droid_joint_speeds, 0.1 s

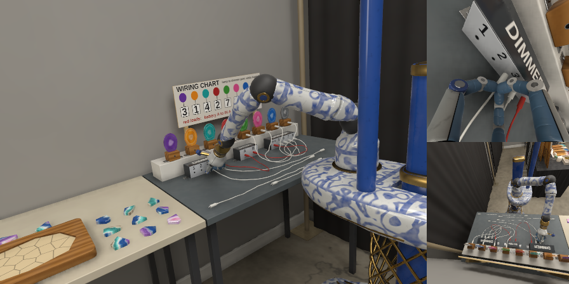R joints -60 61 -40 95 40 1 74, 651 244 846, 69 -7 -72, 26 -90 34, 1, tips 0 -9 133, 5 3 130, -7 7 133. Torso joints 543. Base. Camera -492 943 1347, 81 -52 -26, -56 -82 -11

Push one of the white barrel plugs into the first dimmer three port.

[-0.10, -0.23, 0.03, 0.29, -0.05, -0.12, -0.06, 0.74, 0.000, -0.081, 0.018, 0.075, 0.047, 0.019, -0.084, 0.048, 0.022, 0.001, 0.000, 0.000, 0.00]
